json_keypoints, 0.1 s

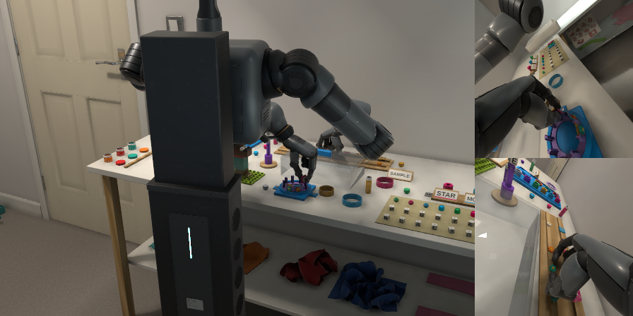R 569 -249 15, 1 1 -100, 62 79 1, 10, tips 17 27 108, 26 65 109, 6 44 75, -13 40 66. L 263 -210 63, 1 -7 -100, 3 100 -7, 0, tips 17 -36 124, 24 -56 125, 6 -45 64, -14 -43 56. Base. Camera -1179 -463 725, 88 29 -38, 30 -95 -3
{"right": {"points": [567.9, -249.6, 135.0, 559.3, -260.6, 14.8, 577.9, -236.7, 15.1], "thumb": [17.1, 27.3, 108.1], "index": [25.6, 64.5, 108.7], "middle": [5.6, 43.7, 74.7], "ring": [-13.1, 40.4, 66.3]}, "left": {"points": [262.2, -202.3, 182.6, 263.5, -200.3, 62.2, 262.9, -220.2, 63.5], "thumb": [16.9, -36.2, 123.8], "index": [24.3, -56.0, 125.1], "middle": [5.6, -45.1, 63.6], "ring": [-13.6, -42.7, 56.3]}, "base": [0.0, 0.0, 0.000]}

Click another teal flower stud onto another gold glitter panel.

{"right": {"points": [567.9, -249.9, 135.2, 559.4, -260.9, 15.1, 578.0, -237.1, 15.4], "thumb": [17.1, 27.1, 108.1], "index": [25.2, 63.8, 108.7], "middle": [5.6, 43.8, 75.0], "ring": [-13.2, 40.5, 66.1]}, "left": {"points": [261.7, -202.9, 178.8, 263.1, -200.7, 58.4, 262.5, -221.1, 59.7], "thumb": [20.0, -47.3, 120.5], "index": [23.3, -45.2, 120.9], "middle": [5.6, -45.2, 63.6], "ring": [-13.4, -42.0, 56.9]}}
